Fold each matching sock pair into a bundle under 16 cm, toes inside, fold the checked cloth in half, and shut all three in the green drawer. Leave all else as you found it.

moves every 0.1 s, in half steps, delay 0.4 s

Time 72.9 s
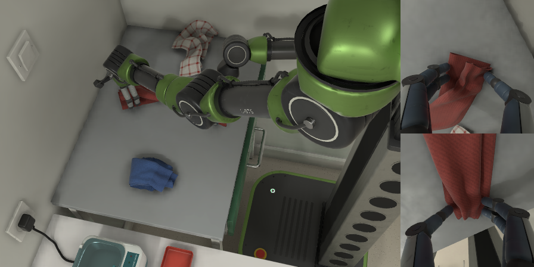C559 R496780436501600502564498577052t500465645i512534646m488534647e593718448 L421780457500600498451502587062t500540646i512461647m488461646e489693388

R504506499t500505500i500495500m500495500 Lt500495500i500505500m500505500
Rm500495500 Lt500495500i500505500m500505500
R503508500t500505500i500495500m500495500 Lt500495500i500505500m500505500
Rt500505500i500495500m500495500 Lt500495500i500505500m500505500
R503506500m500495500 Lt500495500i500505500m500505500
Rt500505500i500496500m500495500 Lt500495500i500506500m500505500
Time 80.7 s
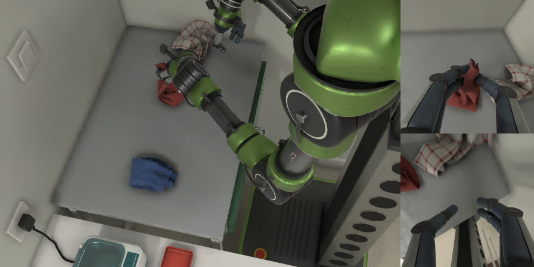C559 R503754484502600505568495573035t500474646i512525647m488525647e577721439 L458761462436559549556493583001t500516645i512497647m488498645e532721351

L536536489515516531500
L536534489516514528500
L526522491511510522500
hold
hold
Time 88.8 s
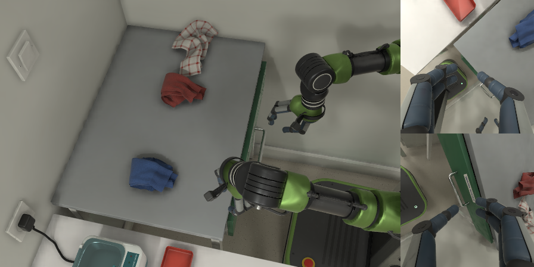C559 R536776417448584513425447539030t500476645i512523646m488523647e634719444 L499748354486599503449490585036t500527645i512474646m488474646e598720330

R474600482511482501500
R473580491
R476562498
R475550504
R474544505
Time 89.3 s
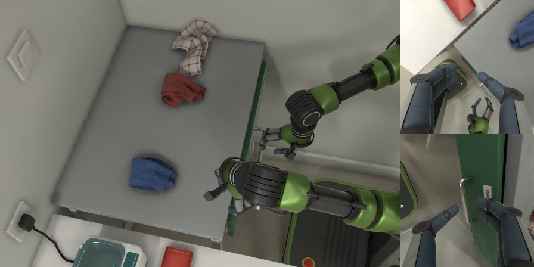C559 R531798412445582515421443522030t500476645i512523646m488523647e624721442 L499749354486599503449490585036t500527645i512474646m488474646e598720330

R476536506
R481528505
R490516503
hold
Rm500501500
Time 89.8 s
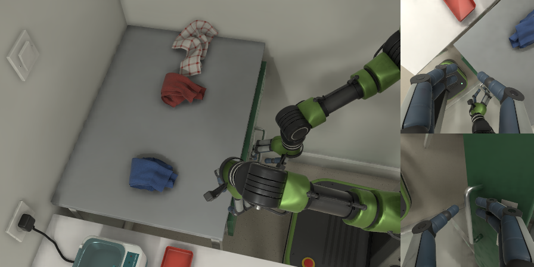C559 R525810412444582514421442520030t500476645i512523646m488523647e616722439 L499749354486599503449490585036t500527645i512474646m488474646e598720330

Ri500502501
Rm500502499
hold
R498500501t500504500i500496500m500496500
Rm500497500
R498500501t500504500i500496500m500497501
Rt500504500i500496500m500496500
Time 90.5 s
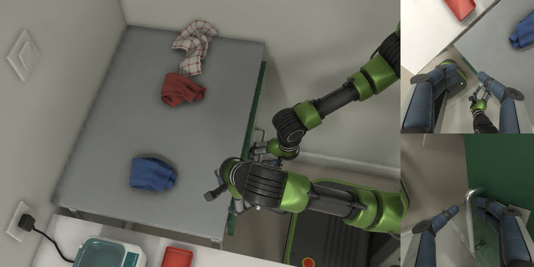C559 R524812413444582514421442520029t500476645i512522646m488521646e615722438 L499749354486599503449490585036t500527645i512474646m488474646e598720330

Rt500504500i500496500
Rt500504500i500496500m500495500
Rt500504500i500496500
Rt500504500i500496500m500496500
Rt500504500i500495500m500495500
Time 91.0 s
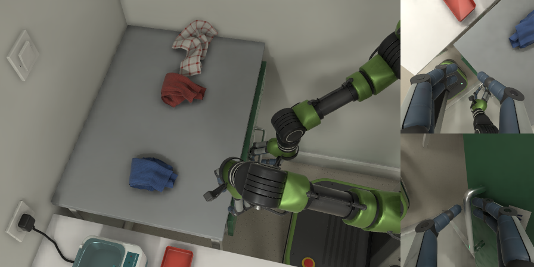C559 R524812413444582514421443520016t500483645i512515646m488516646e614722438 L499749354486599503449490585036t500527645i512474646m488474646e598720330

Rt500504500i500495500
R513500497t500504500i500495500m500495500
R535498493t500504500i500495500m500495500
R565498485t500504500i500496500m500495500
R593498479t500504500i500498499m500499499
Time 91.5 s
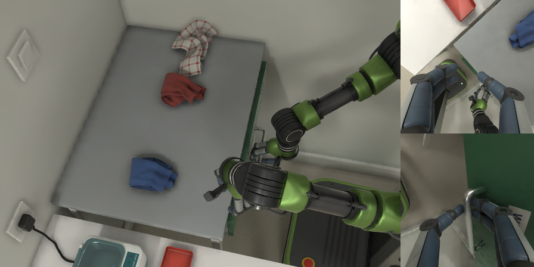C559 R524812413444582514421443520005t500488645i512510647m488510646e614722438 L499749354486599503449490585036t500527645i512474646m488474646e598720330

R610498473t500501499i500494497m500494497
R619500471t500507496i500488495m500488495
R619500471t500514492i500482492m500482492
R619500471t500519489i500479490m500479490
R619498471i500483491m500483491
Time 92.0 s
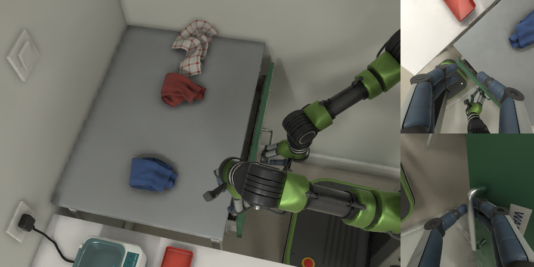C559 R536812410444582514421442520000t500493645i512510648m488511648e623721443 L499749354486599503449490585036t500527645i512474646m488474646e598720330

R618496470
R618496470t500517490i500485492m500485493
R616496471
R606496474
R591496478
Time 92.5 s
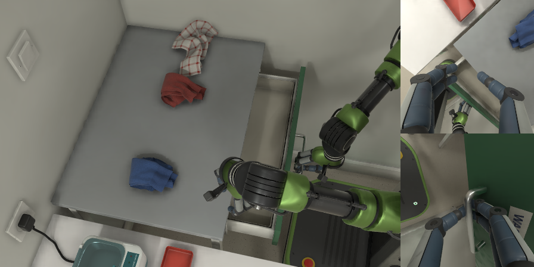C559 R563813403444582515421442520000t500497642i512503645m488504645e630718456 L499749355486599503449490585036t500527645i512474646m488474646e598720330

R565496483
hold
R516496495i500484492
hold
hold
